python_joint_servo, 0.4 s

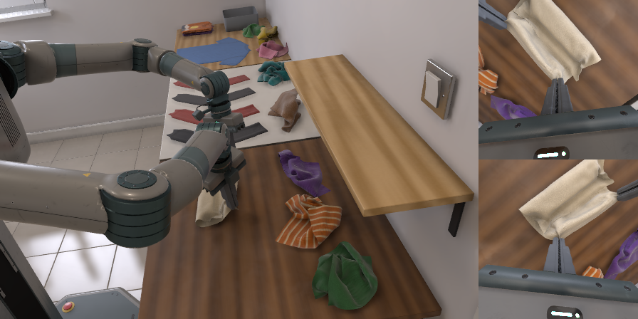R joints 80 18 -99 91 -101 65 -56, 625 24 818, 8 21 -97, 74 64 20, 2. L joints 70 43 -83 95 -101 73 -81, 643 212 821, 7 -20 -98, -74 65 -19, 2. Torso joints 709. Base. Camera 643 -810 1528, 2 83 -56, 99 -10 -11
right.servo_j([1.404, 0.310, -1.735, 1.584, -1.767, 1.132, -0.977])
right.gripper.move(0.002)
left.servo_j([1.227, 0.749, -1.445, 1.660, -1.763, 1.275, -1.409])
left.gripper.move(0.002)
torso.move(0.709)
base.move(0.000, 0.000, 0.000)

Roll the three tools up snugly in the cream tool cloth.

right.servo_j([1.419, 0.349, -1.785, 1.922, -2.104, 1.172, -0.614])
right.gripper.move(0.000)
left.servo_j([1.173, 0.917, -1.446, 2.028, -2.026, 1.193, -1.179])
left.gripper.move(0.000)
